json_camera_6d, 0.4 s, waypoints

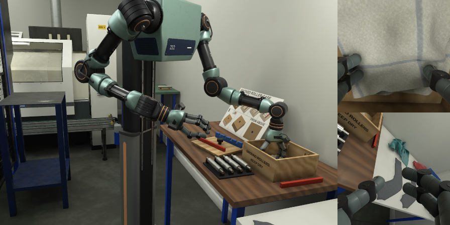R 132 73 958, 91 41 -3, 26 -62 -74, 22, tips 0 -20 145, 12 19 146, -12 19 146. L 476 216 1212, -5 97 24, -95 3 -32, 80, tips 0 48 145, 12 -50 146, -12 -49 146. Base. Camera 525, 3 -97 -24
{"right": {"position": [0.132, 0.073, 0.958], "rotation": [0.318, -0.667, 0.674, 0.257, -0.624, -0.738], "gripper": 0.022, "thumb": [0.000, -0.020, 0.145], "index": [0.012, 0.019, 0.146], "middle": [-0.012, 0.019, 0.146]}, "left": {"position": [0.476, 0.216, 1.212], "rotation": [0.317, 0.240, -0.918, -0.947, 0.026, -0.320], "gripper": 0.080, "thumb": [0.000, 0.048, 0.145], "index": [0.012, -0.050, 0.146], "middle": [-0.012, -0.049, 0.146]}, "base": [0.000, 0.000, 0.000]}

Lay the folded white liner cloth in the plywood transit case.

{"right": {"position": [0.132, 0.073, 0.958], "rotation": [0.318, -0.667, 0.673, 0.257, -0.623, -0.739], "gripper": 0.022, "thumb": [0.000, -0.021, 0.145], "index": [0.012, 0.019, 0.146], "middle": [-0.012, 0.019, 0.146]}, "left": {"position": [0.477, 0.216, 1.211], "rotation": [0.317, 0.239, -0.918, -0.947, 0.024, -0.321], "gripper": 0.068, "thumb": [0.000, 0.039, 0.145], "index": [0.012, -0.043, 0.146], "middle": [-0.012, -0.043, 0.147]}, "base": [0.000, 0.000, 0.000]}
